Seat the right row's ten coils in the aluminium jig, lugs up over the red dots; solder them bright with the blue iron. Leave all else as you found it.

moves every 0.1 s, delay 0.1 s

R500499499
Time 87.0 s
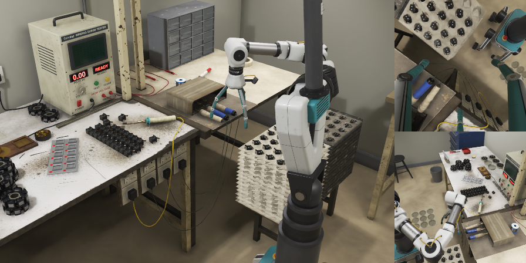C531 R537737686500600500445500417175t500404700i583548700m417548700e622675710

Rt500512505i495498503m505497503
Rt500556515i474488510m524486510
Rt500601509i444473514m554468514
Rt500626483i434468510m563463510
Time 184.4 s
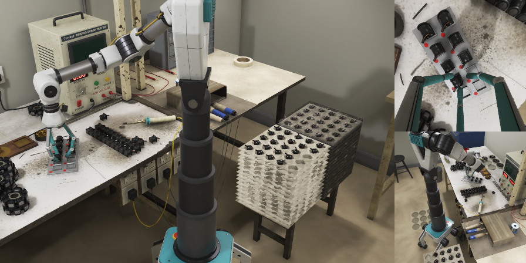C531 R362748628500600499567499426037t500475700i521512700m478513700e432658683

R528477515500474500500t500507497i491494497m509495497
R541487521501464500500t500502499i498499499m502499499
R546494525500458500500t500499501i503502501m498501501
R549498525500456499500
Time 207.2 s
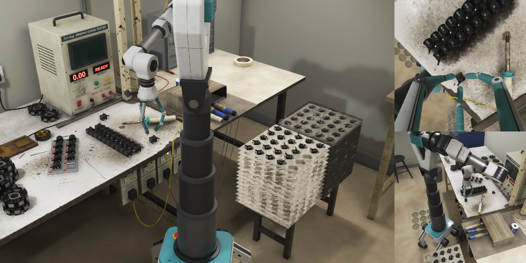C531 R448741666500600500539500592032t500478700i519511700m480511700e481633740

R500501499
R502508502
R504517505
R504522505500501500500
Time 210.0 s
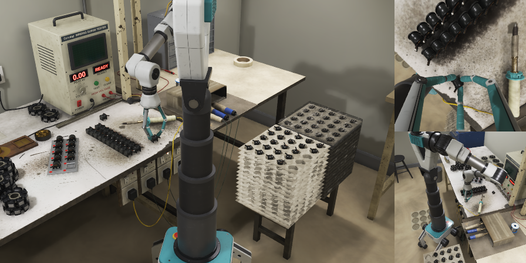C531 R450750669500600500540500592017t500481699i506503699m483510700e483635740

R478466483502518501500
R464475472503530501500
R453487464504538501500
R447495460504544501500e454537465
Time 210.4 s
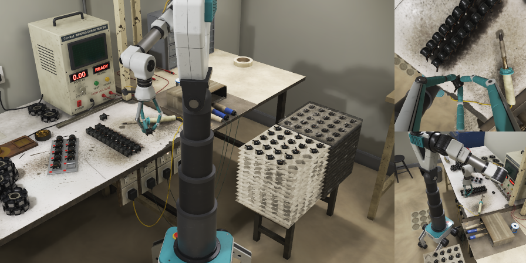C531 R443739665499600502555499584017t500481699i506503699m483510700e479636739

R445498458505545502500
R445499458505546503500
R446499458505545503500
R446499459504546503500
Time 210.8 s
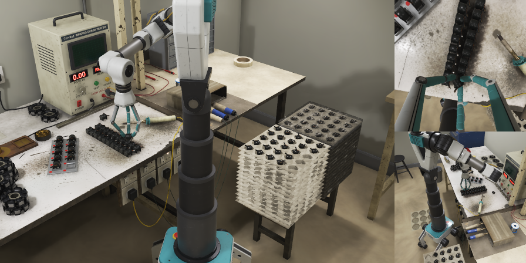C531 R425738652500600507589497545017t500481699i506503699m483510700e462649725

R445499459504546503500
R445499459504546502500
R445499459505545502500i493496497m508492497
R445498459505545503500
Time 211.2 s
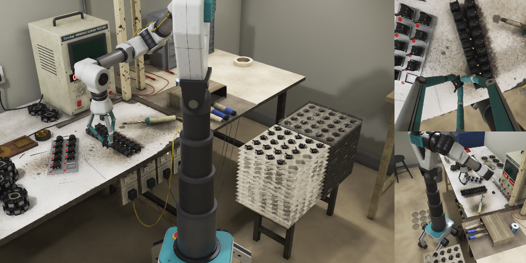C531 R406739638503599511600498492017t500481699i506503699m483510700e449659706

R445499460505545503500e461499444
R448502461504543503500t500509497i492495496m510492496e463494445
R452505465504540503500t500510497i490495496m512491496
R466512475503528503500t500511497i489494496m513491495
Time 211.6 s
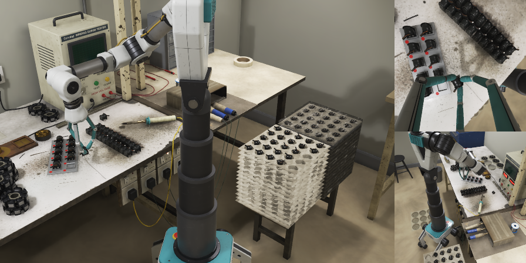C531 R387739625508599514582501442017t500481699i506503699m483509700e435661685

R481516486501517502500
R494514495i490494496
R499508499500502501500m514490495
R501502499
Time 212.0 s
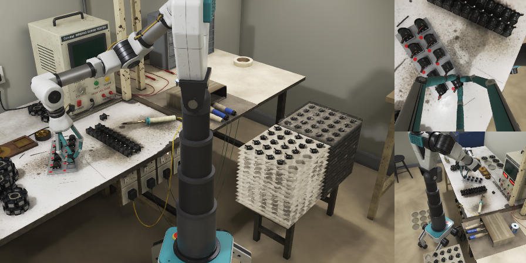C531 R378744619511598514563504423017t500482699i505503699m483510700e431661674

hold
hold
R500501499499499501500
R500503499499498501500
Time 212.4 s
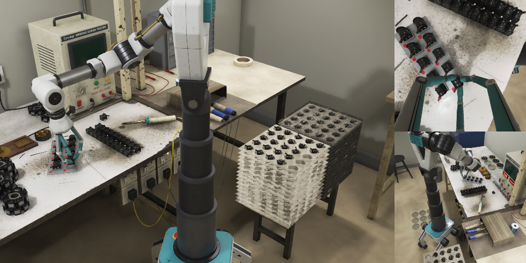C531 R378744619510598514563505423016t500482699i505503699m483510700e431661674

R499505500499497500500
R499505499499496500500
R498504498499497500500
R498503496498498501500
